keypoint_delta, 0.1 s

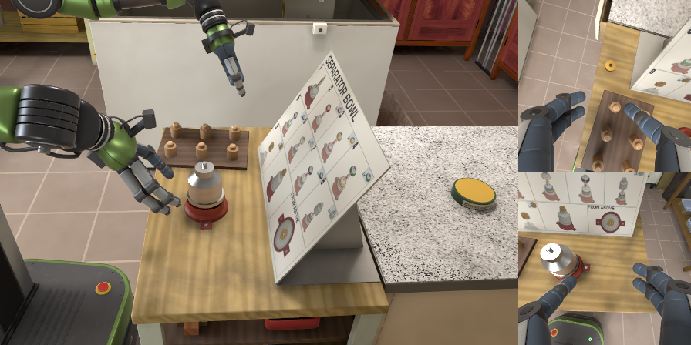R -137 502 595, 64 77 4, 18 -10 -98, 79, tips 0 -49 145, 12 48 147, -12 47 147. L -29 509 1004, 36 93 1, 20 -7 -98, 54, tips 0 37 145, 12 -35 147, -12 -35 147. Base. Camera 651, 3 61 79, 100 -4 0

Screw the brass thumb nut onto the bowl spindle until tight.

R498491447498513480494493473t500499500i500501500m500500500 L526503500500501500469509499t500500500i500500500m500500500 B500500500
